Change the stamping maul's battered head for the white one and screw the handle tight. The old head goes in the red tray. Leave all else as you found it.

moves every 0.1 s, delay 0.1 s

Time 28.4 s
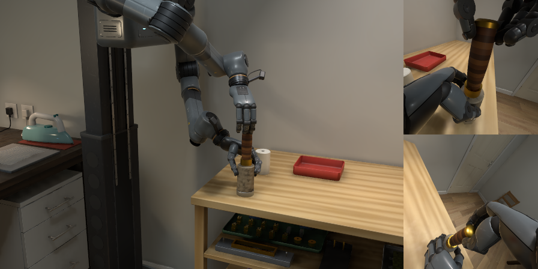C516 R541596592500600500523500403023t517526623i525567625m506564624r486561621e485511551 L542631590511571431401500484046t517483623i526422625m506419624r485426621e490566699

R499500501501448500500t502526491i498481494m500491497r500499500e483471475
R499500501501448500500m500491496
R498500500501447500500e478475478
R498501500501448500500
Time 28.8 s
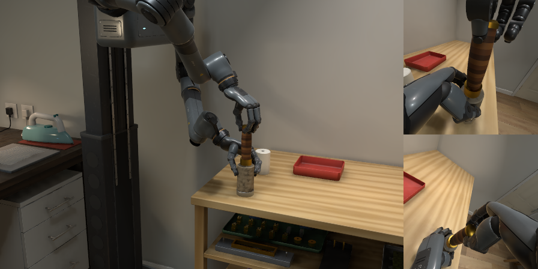C516 R541596592500600499586500449021t516529623i525567625m506565624r486560621e478499540 L542631591511571431401500484046t517483623i526422625m506419624r485426621e490565699

R499501500501448500500e484479487
R499501500501448501500
R499501499501448501500
R500501499501448501500
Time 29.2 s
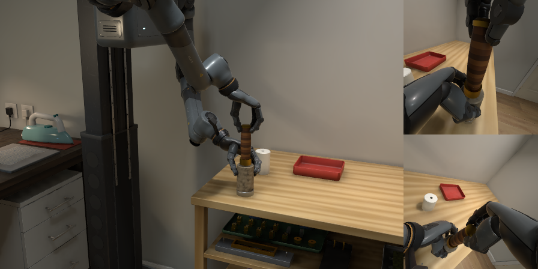C516 R540596592500600499597500526021t516529623i525567625m506565624r486559621e471490534 L542631591511571431401500484046t517483623i526422625m506420624r485426621e490566699

R500501499501448501500
R500501499501448501500
R500501498501447501500
R501501499500447501500
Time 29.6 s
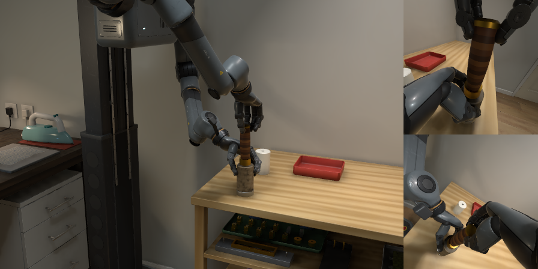C516 R540596592501600499548500587021t515529623i525566625m506565624r486559621e475487537 L542631591512571431401500484046t517484623i526423625m506420624r485426621e490566699

R501501499500448501500
R501501499500449501500t505525491 Lt507454483m500516496r500506499
R501500500500448501500e527520534
R501500500500448501500
